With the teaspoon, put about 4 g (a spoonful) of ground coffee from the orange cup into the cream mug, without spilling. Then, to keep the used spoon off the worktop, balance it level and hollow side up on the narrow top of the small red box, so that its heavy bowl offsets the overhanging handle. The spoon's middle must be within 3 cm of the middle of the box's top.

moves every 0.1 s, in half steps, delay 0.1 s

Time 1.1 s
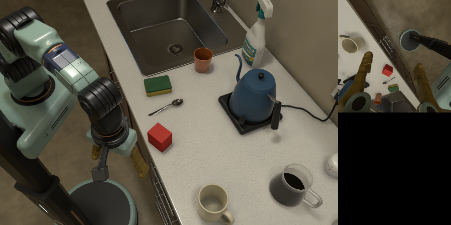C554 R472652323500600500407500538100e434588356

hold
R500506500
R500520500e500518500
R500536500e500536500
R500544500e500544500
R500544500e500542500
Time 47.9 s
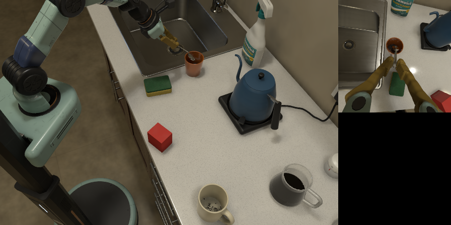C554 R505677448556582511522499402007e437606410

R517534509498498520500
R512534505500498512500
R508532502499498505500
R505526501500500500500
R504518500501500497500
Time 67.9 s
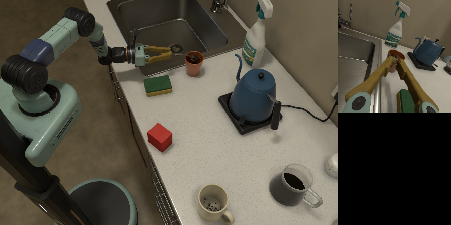C554 R501692452599508515516488402008e434637428

R492502498515502478500
R492498498515502478500
R492494498515502478500
R494486497514502480500
R494478497512502481500
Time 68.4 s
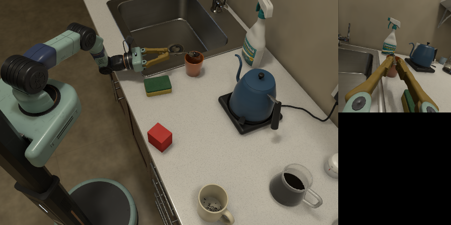C554 R498691452598485512512499401008e432651428

R494474497510500485500
R496476498508500486500
R499484498
hold
hold
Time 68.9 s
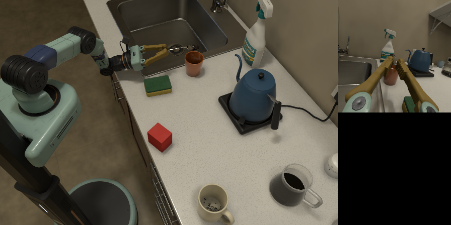C554 R497686451596474510512504401008e432654428

hold
hold
hold
R500494500498500497500
R501488497496500493500
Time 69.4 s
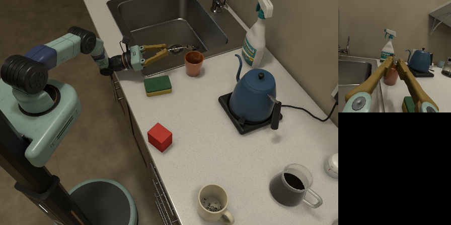C554 R497686451596474510512504401008e432654428

R504482491493502492500
R505480481493504492500
R510484466496508493500
R517490449498512497500
R521492437500516500500
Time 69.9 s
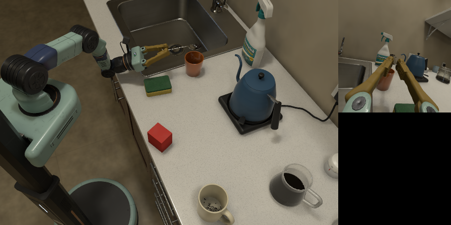C554 R499682446595468508508498400008e434652427

R524492426501518502500
R525492419501520502500
R525492412500522500500
R524492410500524500500
R523492408501524502500
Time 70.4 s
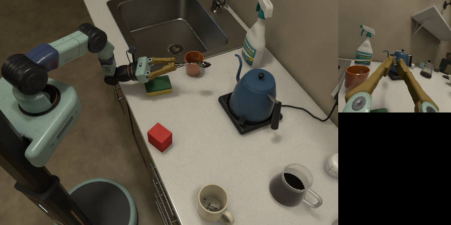C554 R505679425595470492491498400008e442648423

R520490407501522502500
R518492407501522502500
R515492406501522502500
R515492406500524500500
R513492407502524499500
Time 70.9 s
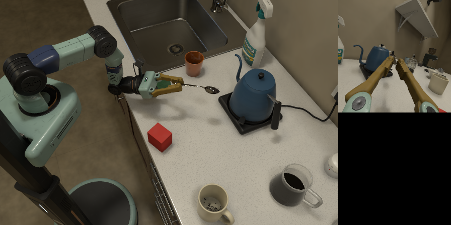C554 R510677400592471474472498404008e451644414

R510492406503522501500
R509492404501522502500
R507490404501522502500
R504492403501522502500
R502492404501522502500
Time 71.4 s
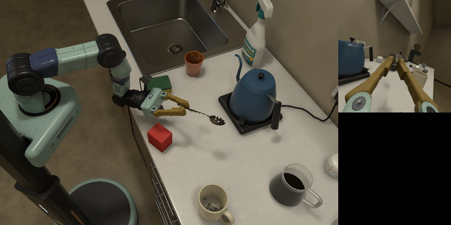C554 R512675375586473457454498411008e458640401

R500492408500522500500
R499492410502522499500
R498492416503520501500
R495494424501518502500
R495494436501516502500
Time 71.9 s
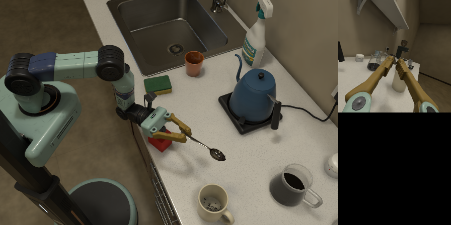C554 R511673351577474441439499421008e462638386

R497494444500514500500
R498496453500512500500
R499498462501510502500
R497498471503508501500
R498498480
